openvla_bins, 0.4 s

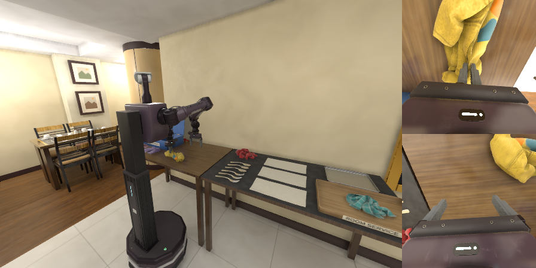R -49 110 1518, 3 97 26, -83 -12 54, 110. L -324 190 1631, 2 96 26, -55 23 -80, 7. Base. Camera 656, -3 -96 -26

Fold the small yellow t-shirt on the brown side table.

128 128 128 128 128 128 255 128 128 128 127 128 128 116 128 128 128
